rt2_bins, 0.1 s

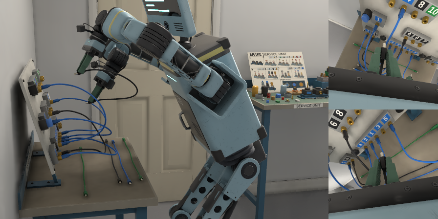R 495 -42 277, 56 14 -82, -33 -87 -37, 13. L 543 119 427, 51 14 -85, 21 -98 -3, 13. Base. Camera 611 1815 674, -22 -95 -23, -97 22 1

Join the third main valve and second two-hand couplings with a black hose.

0 143 137 127 133 127 138 254 141 118 125 126 129 117 254 128 128 128
